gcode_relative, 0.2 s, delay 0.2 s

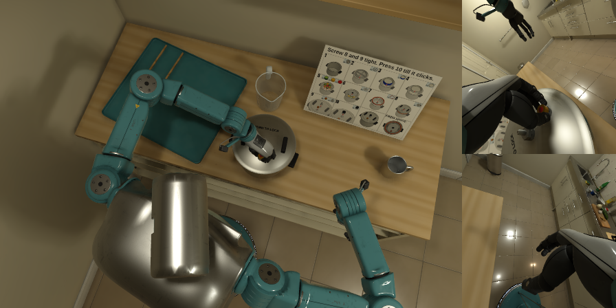R 330 -382 237, 14 27 -95, -41 -86 -30, 66, tips 15 7 124, 21 88 125, 4 88 125. L 405 -40 188, 1 0 -100, -10 99 0, 14, tips 16 -31 124, 24 -59 125, 7 -61 125. Base. Camera 60 -190 1395, 23 19 -95, 51 -86 -5

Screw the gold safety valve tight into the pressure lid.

T1 G91 G1 X0.0 Y0.0 Z0.0 A0.0 B0.0 C0.0 S65.9
T2 G91 G1 X0.6 Y1.2 Z-1.0 A0.3 B0.5 C-20.2 S0.6
